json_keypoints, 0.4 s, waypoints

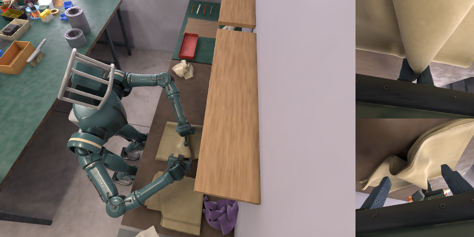R 507 -126 878, -1 62 -79, -100 6 6, 95. L 502 98 825, -1 53 -85, -100 -1 1, 9. Base. Camera 562 -510 1929, -10 52 -85, 98 19 0
{"right": {"points": [507.8, -200.3, 971.9, 563.7, -129.6, 874.1, 449.5, -122.5, 881.2]}, "left": {"points": [502.7, 33.7, 926.6, 487.5, 97.7, 825.3, 516.0, 97.8, 825.1]}, "base": [0.0, 0.0, 0.000]}

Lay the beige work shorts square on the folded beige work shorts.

{"right": {"points": [507.4, -196.8, 970.0, 563.8, -122.9, 874.9, 449.2, -123.5, 875.6]}, "left": {"points": [502.9, 33.8, 926.8, 488.8, 97.7, 825.4, 514.9, 98.0, 825.3]}, "base": [0.1, -0.1, 0.000]}
